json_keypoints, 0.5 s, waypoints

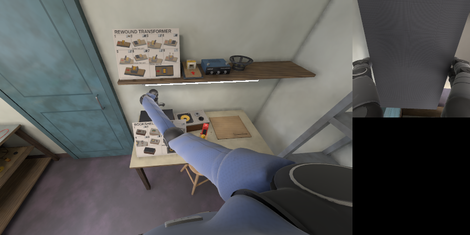R 1001 -145 918, 2 0 -100, -96 26 -2, 152, tips 0 -104 169, 15 103 170, -15 103 170. Base. Head -20 44. Camera 136 -30 1754, 67 -24 -70, -34 -94 0
{"arm": {"points": [998.4, -145.3, 1037.9, 1083.9, -167.6, 919.5, 917.6, -122.3, 916.4], "thumb": [0.0, -103.5, 169.1], "index": [15.2, 103.2, 170.4], "middle": [-15.2, 103.3, 169.8]}, "base": [0.0, 0.0, 0.000], "head": [-0.346, 0.776]}

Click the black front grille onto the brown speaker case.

{"arm": {"points": [979.3, -251.5, 1052.2, 1064.6, -269.9, 933.2, 897.3, -231.1, 931.3], "thumb": [0.0, -90.7, 175.2], "index": [15.2, 91.9, 175.8], "middle": [-15.2, 94.1, 174.4]}}
